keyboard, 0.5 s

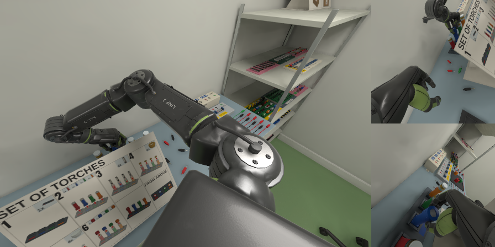R -312 497 363, 1 100 0, 78 -1 63, 30, tips 15 23 124, 24 69 126, 6 67 124, -10 42 58, -22 41 52. L -556 391 24, 0 100 0, -2 0 -100, 13, tips 15 -27 124, 15 -66 125, 7 -44 74, -10 -40 66, -21 -39 60. Base. Head -59 44. Camera 623, 0 70 72, 100 0 0

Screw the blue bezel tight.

R> q6 z8 thumb -2 -15 2 index 1 12 1 middle 0 7 1 ring 0 -1 1 L> x1
